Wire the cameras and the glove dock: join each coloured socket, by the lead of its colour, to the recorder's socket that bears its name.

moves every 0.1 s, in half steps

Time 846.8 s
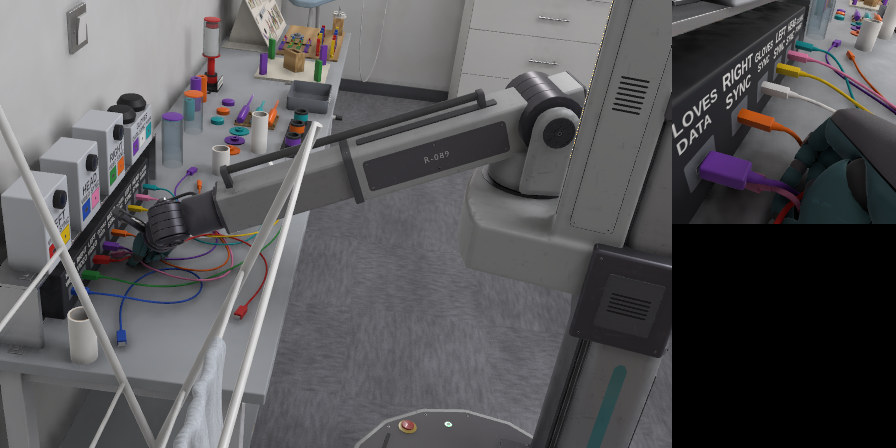C529 R417719591450587506513500599000t517539605i520552603m506535584r491531579l481532571e465669563

R498500502t500500499i499505501
R498490502t501496499i499510502m500502503
R502480502t500492498i498514502
R516476499t501488499i498515502m500502504
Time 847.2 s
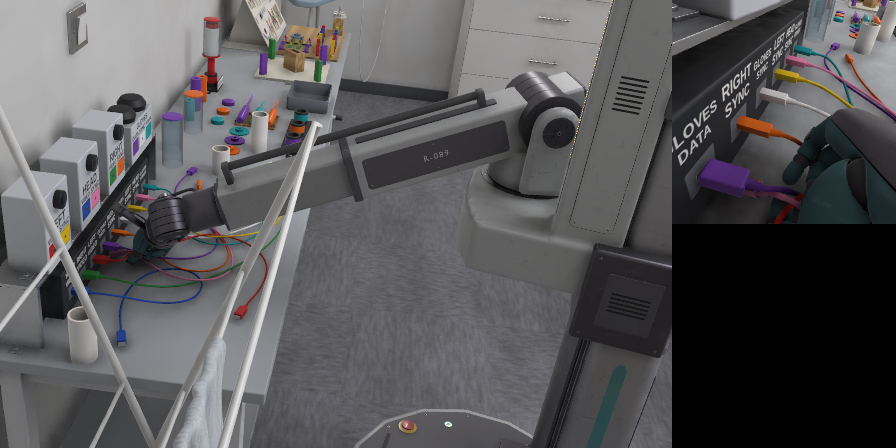C529 R418717591450587506513500599000t517537604i519560604m506535585r491531579l481532571e466667563

R530476495t500488499i498512501
R536480494i499503500m499502504
R532488495i500497500
R518496499i501495500
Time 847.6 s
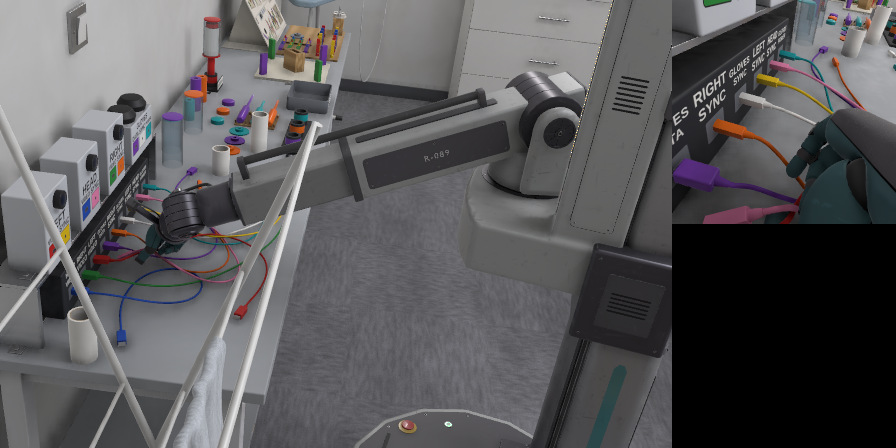C529 R425713590450587506513500599013t518525604i517568605m506537587r491531579l481532571e472663562

Rt500500499
Rt500502499m500501502
Rt500504499
Rt499504499
